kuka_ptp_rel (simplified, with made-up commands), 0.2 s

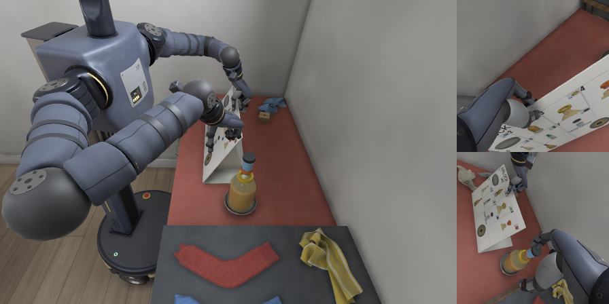R joints 104 58 -92 127 94 -58 14, 425 -116 1115, 0 0 -100, 54 84 0, 74, tips 15 2 124, 24 91 126, 7 91 126, -10 40 66, -21 39 59. L joints 61 58 -59 129 61 -99 74, 432 225 1014, -26 -6 -96, -94 -21 26, 0, tips 15 -36 124, 25 -49 125, 5 -50 124, -10 -42 56, -22 -42 51. Torso joints 739. Base. Camera 497 -637 1572, -7 72 -69, 98 17 8

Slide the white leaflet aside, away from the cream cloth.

R: GRIP(73.9)
L: PTP_REL {A1 0.27, A2 -0.42, A3 -0.02, A4 -1.42, A5 -0.20, A6 0.41, A7 -1.33}
